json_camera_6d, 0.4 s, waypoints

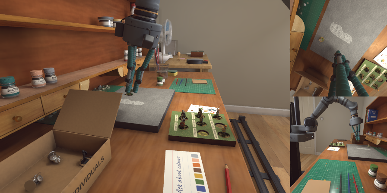R -44 -28 536, -21 88 42, 57 -24 79, 13. Base. Camera 245, -2 -95 -32
{"arm": {"position": [-0.044, -0.028, 0.536], "rotation": [-0.794, -0.408, 0.450, 0.569, -0.242, 0.786], "gripper": 0.013}, "base": [0.000, 0.000, 0.000]}

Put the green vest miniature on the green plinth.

{"arm": {"position": [-0.001, -0.018, 0.505], "rotation": [-0.322, -0.400, 0.858, 0.940, -0.028, 0.340], "gripper": 0.009}, "base": [0.000, 0.000, 0.000]}
